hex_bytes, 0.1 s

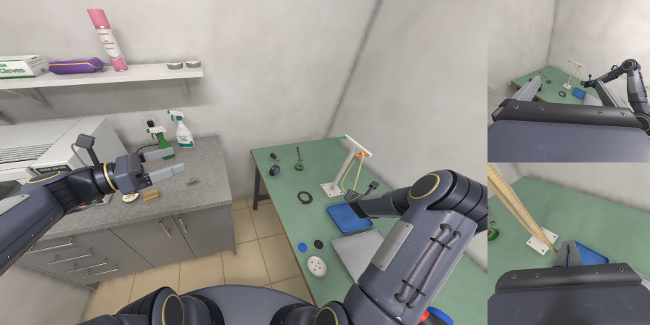R 557 654 476, 53 58 62, 76 0 -65, 4. L -181 274 317, 83 7 55, 55 -23 -81, 110. Base. Camera 1605, 0 67 74, 100 0 0

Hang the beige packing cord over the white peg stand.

81977E86E8387F77D6FFF800800800800800800000800800800
